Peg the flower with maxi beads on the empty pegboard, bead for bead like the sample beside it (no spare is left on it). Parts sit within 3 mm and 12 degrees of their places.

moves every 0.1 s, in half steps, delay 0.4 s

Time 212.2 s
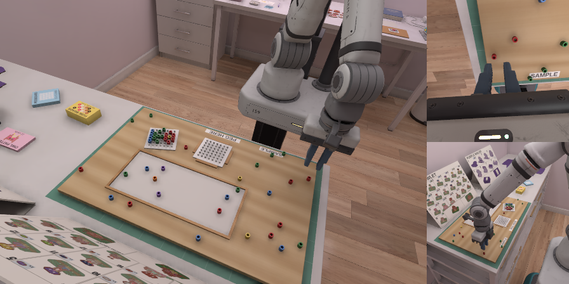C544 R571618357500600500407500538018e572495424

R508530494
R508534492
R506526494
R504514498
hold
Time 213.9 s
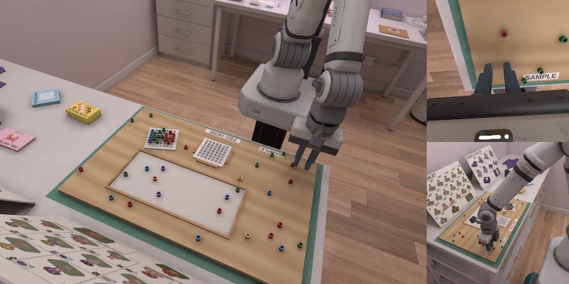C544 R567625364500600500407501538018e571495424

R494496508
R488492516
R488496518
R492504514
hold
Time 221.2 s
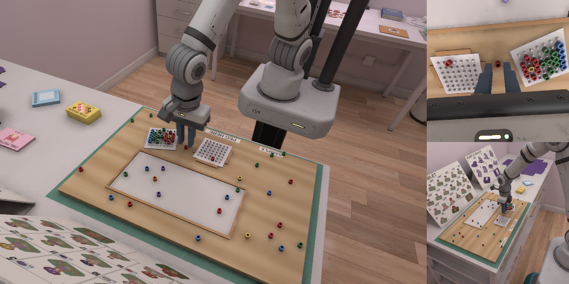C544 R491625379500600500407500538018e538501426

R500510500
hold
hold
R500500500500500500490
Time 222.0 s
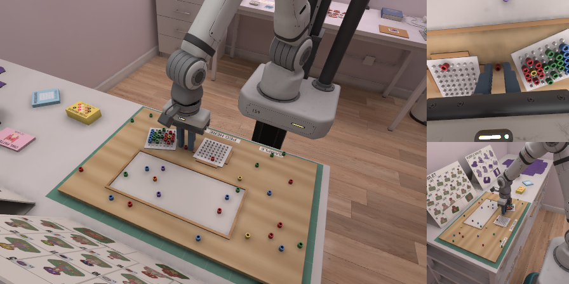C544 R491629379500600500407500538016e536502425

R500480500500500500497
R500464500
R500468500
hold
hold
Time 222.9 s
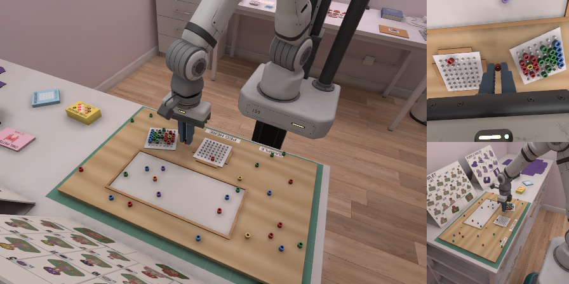C544 R491623378500600500407500538009e539500427

R554494469
R555500467
R550504471
R534508479
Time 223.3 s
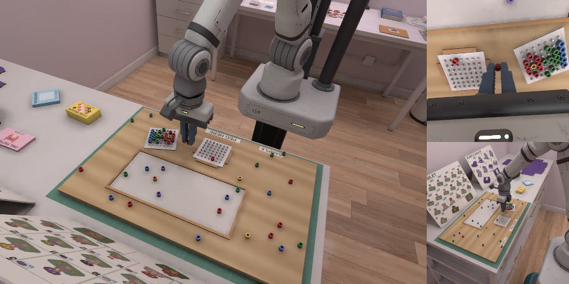C544 R495622376500600500407500538009e542499427

R520510490
R508512496
R504512500
R500514500
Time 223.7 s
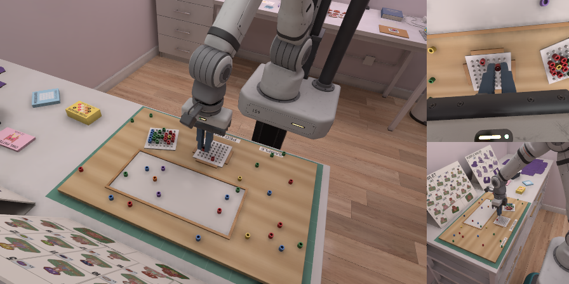C544 R505622370500600500407500538009e546499424

R500512500
R500508500
R502504500
hold
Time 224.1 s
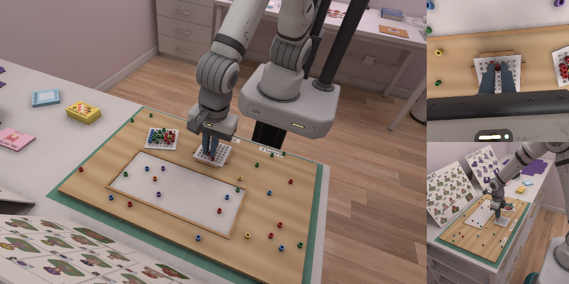C544 R507625369500600500407500538009e545500423

R500502500500500500509
hold
hold
hold
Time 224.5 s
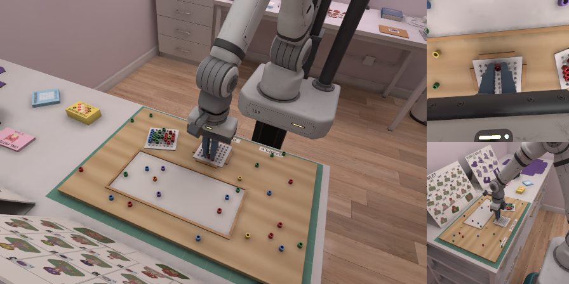C544 R507626369500600500407500538009e545500422

hold
hold
R504492478
R507484454
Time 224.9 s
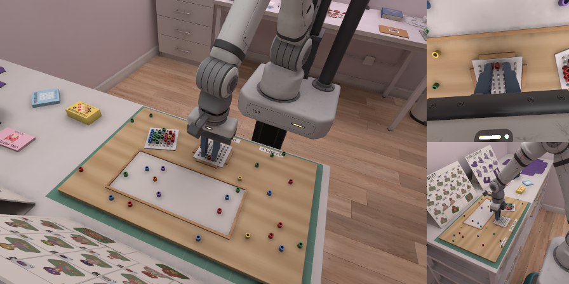C544 R507626369500600500407500538018e545500422

R513482426
R515484408
R516490394
R516496394
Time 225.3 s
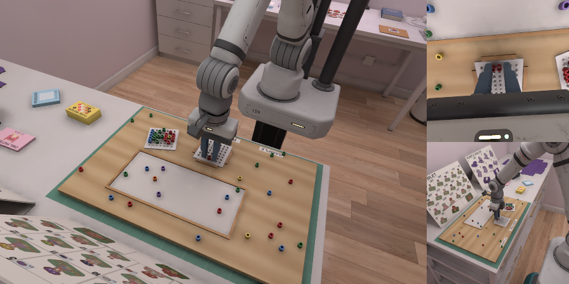C544 R508625363500600500407500538018e545501420

R516502400
R515508412
R511512434
R507512458
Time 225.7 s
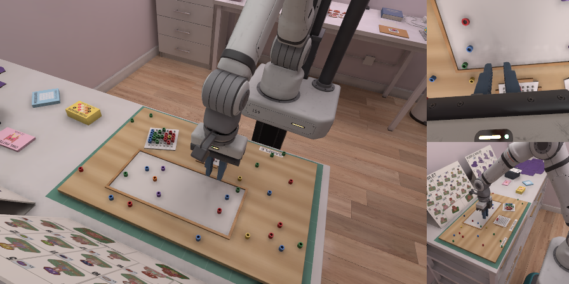C544 R511623344500600501407500538018e545507410

R504506480
hold
hold
hold
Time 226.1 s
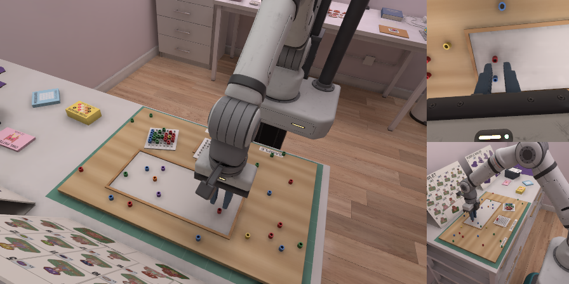C544 R513625330500600501407500538018e545514400

hold
R498510502
R498518502
R500518502
R502510500
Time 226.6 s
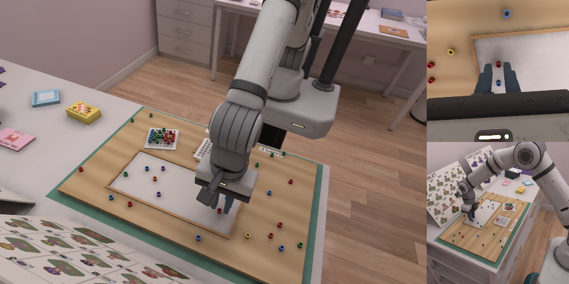C544 R514625329500600500407500538018e545514400

hold
hold
R500500500500500500489
hold
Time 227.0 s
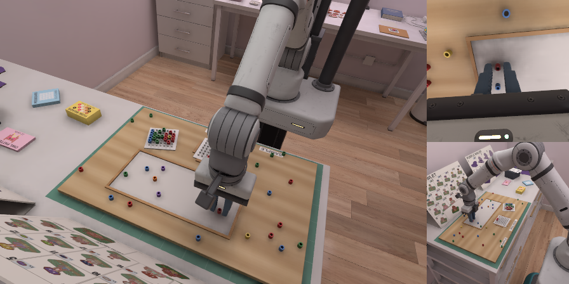C544 R514628329500600500407500538018e545515399

hold
hold
hold
hold
R500496502
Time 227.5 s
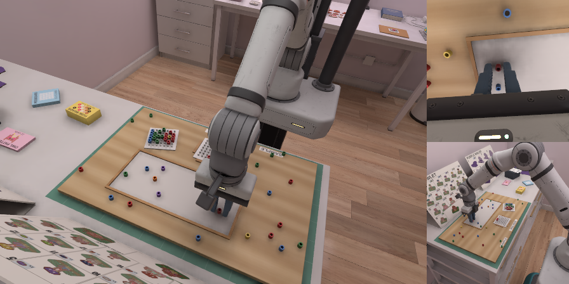C544 R514629329500600500407500538010e545515399

R500478502
R500462500
R500468500
hold
hold
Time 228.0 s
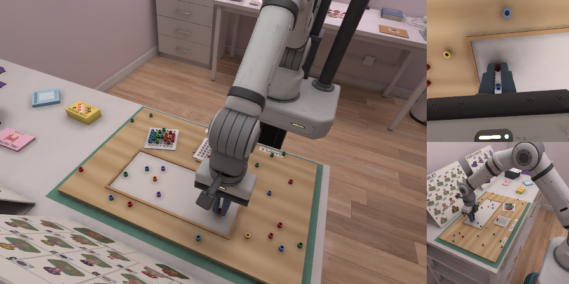C544 R514627329500600500407500538009e545515399

hold
R494492524
R489484550
R481480580
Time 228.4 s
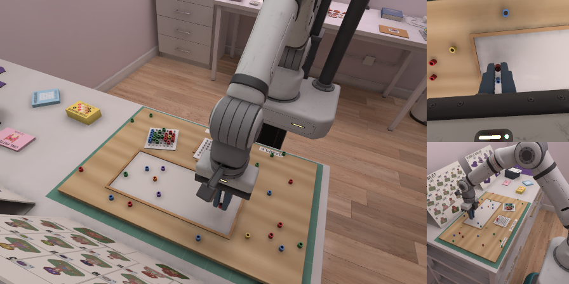C544 R514623329500600500407500538009e546513401

R478486600
R476496612
R476500612
R478506600
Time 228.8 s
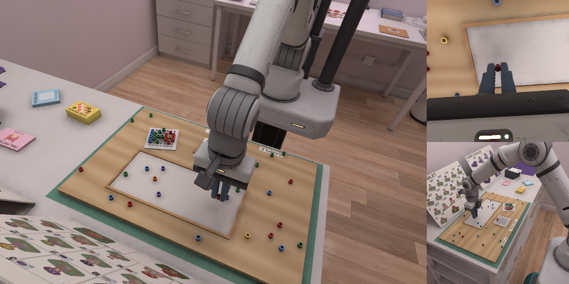C544 R511621338500600500407500538009e546508407

R481512586
R487514560
R493512536
R496512516
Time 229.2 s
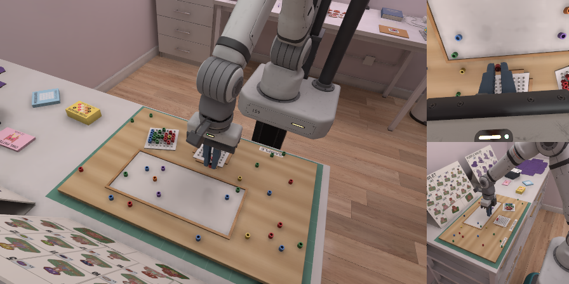C544 R507621361500600500407500538009e545501420

R498514506
R500514500
R500512498
R502508498
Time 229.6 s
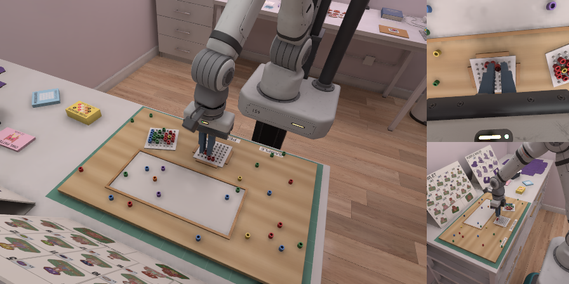C544 R505623370500600500407500538009e545499424

R502506500
R502504500
R500502500500500500509
hold
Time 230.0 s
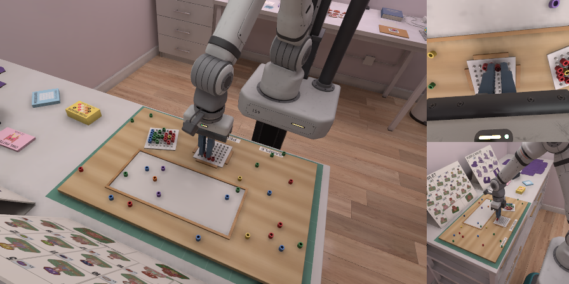C544 R505626370500600500407500538009e544500422

hold
hold
hold
hold
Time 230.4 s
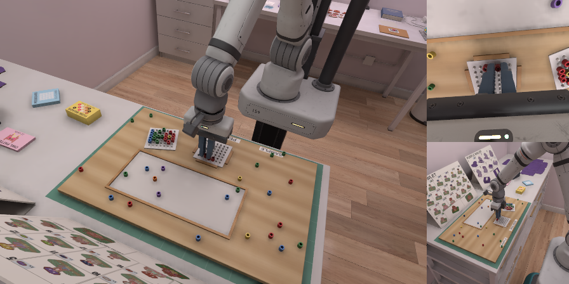C544 R505626370500600500407500538011e544501422

R486492488
R470486472
R449484453
R439486441
R431488435
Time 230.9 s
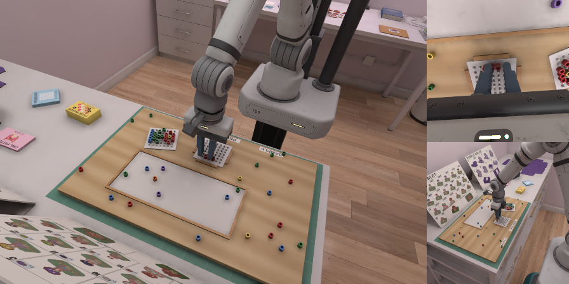C544 R504626369500600500407500538018e543501422

R429490435
R427494435
R429498433
R429502433
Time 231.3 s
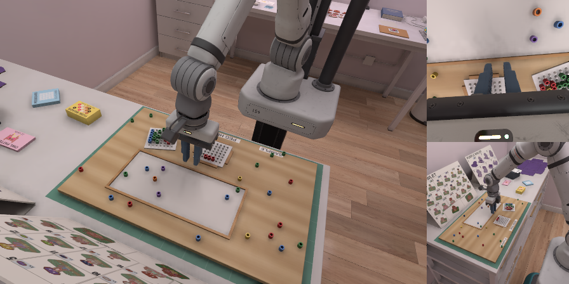C544 R492623358500600500407500538018e537506416

R431504433
R435508439
R441510447
R455510461
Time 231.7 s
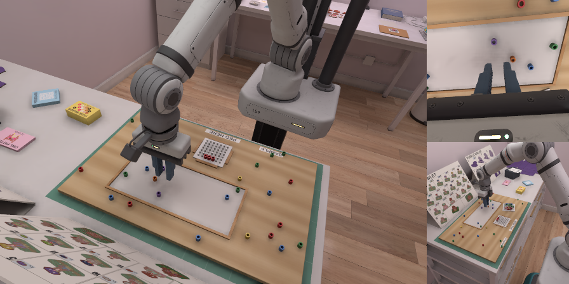C544 R477623344501600500407500538018e528517407

R472510474
R488506488
R496502496
hold
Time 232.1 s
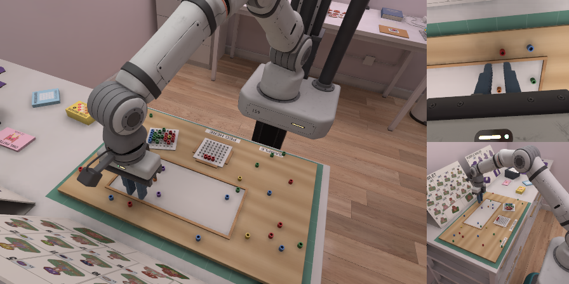C544 R465625333501600500407500538018e520530399

hold
R500510500
R500518500
R500518500
R500510500
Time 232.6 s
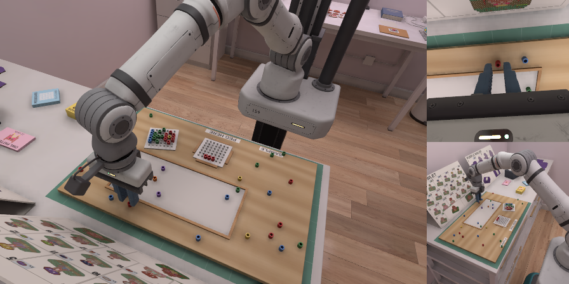C544 R463625331500600500407500538018e519532398

hold
hold
R500500500500500500490
hold
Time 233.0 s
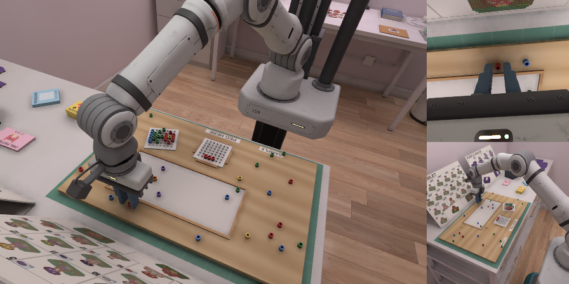C544 R463628331500600500407500538018e519534397

hold
hold
hold
hold
R500496500500500500497
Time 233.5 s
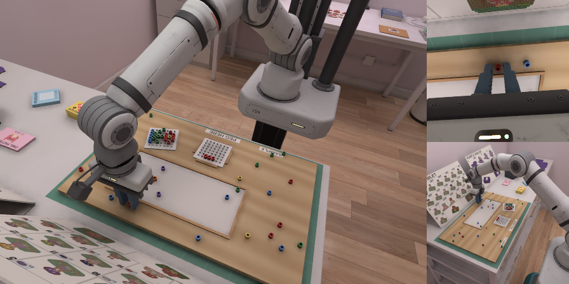C544 R463629331500600500407500538009e519534397

R500478500
R500462500
R500468502
hold
hold
